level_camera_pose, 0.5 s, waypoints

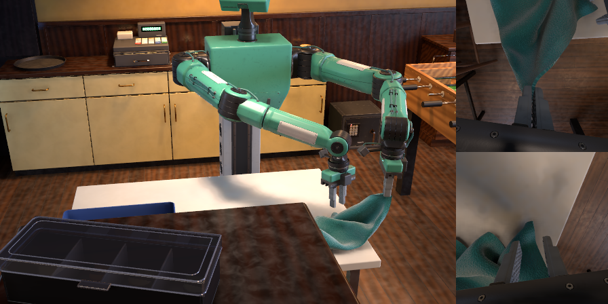R 355 895 1540, 4 100 -6, 84 0 55, 30. L 481 801 1436, 0 100 -1, 9 1 100, 3. Base. Camera 954, 0 42 91, 100 1 0
R589724635504600494584500555030 L620700609500600499509501600003 B500500500

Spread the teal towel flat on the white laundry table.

R589731635503600494584501555030 L620700609500600499509501600005
